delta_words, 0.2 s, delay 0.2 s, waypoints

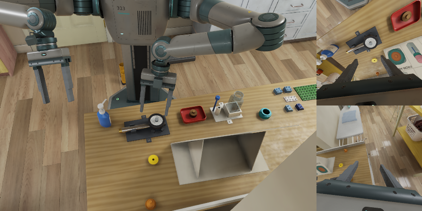R -330 647 509, 13 76 -63, -97 23 8, 84. L 1 777 560, -11 92 -36, 99 7 -13, 89. Camera 933, 2 80 60, 100 -2 0

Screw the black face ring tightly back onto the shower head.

done
